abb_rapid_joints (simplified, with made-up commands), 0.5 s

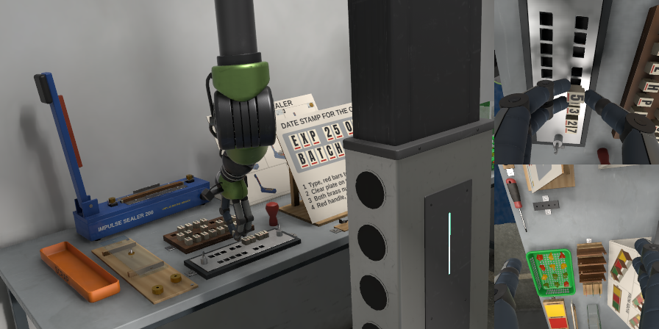R joints 42 64 22 -28 -115 -47, 529 -683 362, 0 0 -100, 100 0 0, 126, tips 0 -75 146, 12 74 147, -12 74 147. L joints -33 -12 86 -31 -43 -130, 385 72 52, 0 0 -100, 100 0 0, 15, tips 0 16 145, 12 -15 147, -12 -16 147. Torso joints 841. Base. Camera -760 778 605, 80 -53 -28, -57 -82 -9
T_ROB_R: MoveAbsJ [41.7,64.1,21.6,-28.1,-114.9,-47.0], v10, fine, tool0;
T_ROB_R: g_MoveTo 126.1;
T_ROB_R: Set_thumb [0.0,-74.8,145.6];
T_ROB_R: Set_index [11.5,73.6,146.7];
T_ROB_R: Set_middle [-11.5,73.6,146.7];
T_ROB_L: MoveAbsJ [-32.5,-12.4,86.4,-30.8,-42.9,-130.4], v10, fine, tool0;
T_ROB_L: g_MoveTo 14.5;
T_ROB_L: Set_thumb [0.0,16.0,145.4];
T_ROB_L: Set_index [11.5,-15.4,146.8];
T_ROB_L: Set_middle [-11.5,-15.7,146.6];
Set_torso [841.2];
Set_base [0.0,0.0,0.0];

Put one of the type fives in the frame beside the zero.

T_ROB_L: MoveAbsJ [-32.4,-11.7,83.2,-31.4,-40.4,-129.9], v30, fine, tool0;
T_ROB_L: g_MoveTo 0.4;
T_ROB_L: Set_thumb [0.0,11.7,144.0];
T_ROB_L: Set_index [11.5,-12.0,145.4];
T_ROB_L: Set_middle [-11.5,-11.9,145.3];
Set_base [0.1,0.0,0.0];
